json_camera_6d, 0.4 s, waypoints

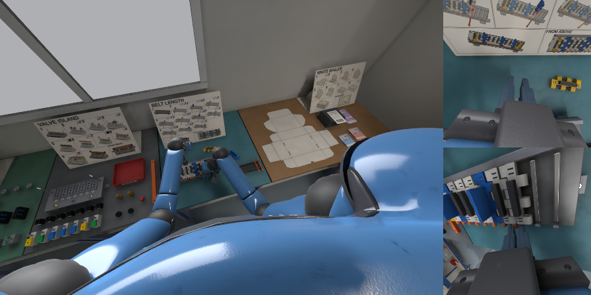R -95 163 840, -40 58 71, 88 1 48, 6. L -216 -1 905, -4 3 100, 100 -6 4, 15. Base. Camera 848, 0 -53 -85
{"right": {"position": [-0.095, 0.163, 0.840], "rotation": [-0.272, -0.812, 0.516, 0.875, 0.014, 0.484], "gripper": 0.006}, "left": {"position": [-0.216, -0.001, 0.905], "rotation": [-0.062, -0.998, 0.030, 0.997, -0.061, 0.038], "gripper": 0.015}, "base": [0.000, 0.000, 0.000]}

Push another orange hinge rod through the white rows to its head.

{"right": {"position": [-0.095, 0.161, 0.840], "rotation": [-0.264, -0.818, 0.511, 0.876, 0.019, 0.483], "gripper": 0.021}, "left": {"position": [-0.216, -0.001, 0.905], "rotation": [-0.062, -0.998, 0.030, 0.997, -0.061, 0.038], "gripper": 0.015}, "base": [0.000, 0.000, 0.000]}
